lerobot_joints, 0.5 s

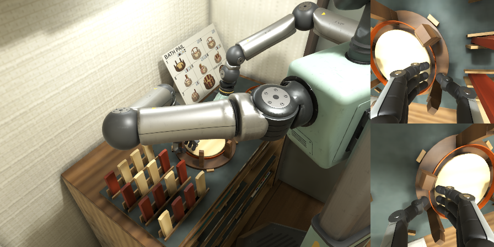R joints 94 -2 -114 85 -54 11 69, 466 128 85, -8 21 -97, -34 91 23, 14, tips 0 -17 145, 23 15 146, 0 15 147, -23 15 146. L joints 100 75 -122 122 -58 -2 59, 405 321 85, 6 -22 -97, -25 94 -23, 14, tips 0 16 144, 23 -15 147, 0 -15 147, -23 -15 147. Torso joints 821. Base. Camera -314 628 951, 67 -29 -68, -44 -90 -5
{"right_j1.pos": 94.2, "right_j2.pos": -2.2, "right_j3.pos": -114.2, "right_j4.pos": 84.9, "right_j5.pos": -53.8, "right_j6.pos": 11.1, "right_j7.pos": 69.0, "right_grip.pos": 11, "right_thumb_x.pos": 0.0, "right_thumb_y.pos": -16.9, "right_thumb_z.pos": 144.8, "right_index_x.pos": 23.0, "right_index_y.pos": 15.4, "right_index_z.pos": 146.5, "right_middle_x.pos": 0.0, "right_middle_y.pos": 15.2, "right_middle_z.pos": 146.6, "right_ring_x.pos": -23.0, "right_ring_y.pos": 15.1, "right_ring_z.pos": 146.4, "left_j1.pos": 100.3, "left_j2.pos": 75.0, "left_j3.pos": -122.0, "left_j4.pos": 122.0, "left_j5.pos": -58.2, "left_j6.pos": -2.3, "left_j7.pos": 58.5, "left_grip.pos": 11, "left_thumb_x.pos": 0.0, "left_thumb_y.pos": 16.3, "left_thumb_z.pos": 144.4, "left_index_x.pos": 23.0, "left_index_y.pos": -14.6, "left_index_z.pos": 146.6, "left_middle_x.pos": 0.0, "left_middle_y.pos": -15.1, "left_middle_z.pos": 146.5, "left_ring_x.pos": -23.0, "left_ring_y.pos": -15.1, "left_ring_z.pos": 146.6, "t1.pos": 821.5, "forward.pos": 0.0, "left.pos": 0.0, "turn_left.pos": 0.0}

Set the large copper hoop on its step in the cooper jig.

{"right_j1.pos": 94.3, "right_j2.pos": -2.3, "right_j3.pos": -114.4, "right_j4.pos": 84.8, "right_j5.pos": -53.6, "right_j6.pos": 11.3, "right_j7.pos": 69.1, "right_grip.pos": 11, "right_thumb_x.pos": 0.0, "right_thumb_y.pos": -16.8, "right_thumb_z.pos": 144.9, "right_index_x.pos": 23.0, "right_index_y.pos": 15.3, "right_index_z.pos": 146.5, "right_middle_x.pos": 0.0, "right_middle_y.pos": 15.1, "right_middle_z.pos": 146.7, "right_ring_x.pos": -23.0, "right_ring_y.pos": 15.1, "right_ring_z.pos": 147.1, "left_j1.pos": 100.3, "left_j2.pos": 74.9, "left_j3.pos": -122.0, "left_j4.pos": 121.8, "left_j5.pos": -58.3, "left_j6.pos": -2.2, "left_j7.pos": 58.5, "left_grip.pos": 11, "left_thumb_x.pos": 0.0, "left_thumb_y.pos": 16.2, "left_thumb_z.pos": 144.5, "left_index_x.pos": 23.0, "left_index_y.pos": -14.5, "left_index_z.pos": 146.7, "left_middle_x.pos": 0.0, "left_middle_y.pos": -15.1, "left_middle_z.pos": 146.0, "left_ring_x.pos": -23.0, "left_ring_y.pos": -15.0, "left_ring_z.pos": 146.7, "t1.pos": 867.8, "forward.pos": 0.0, "left.pos": -0.1, "turn_left.pos": 0.0}
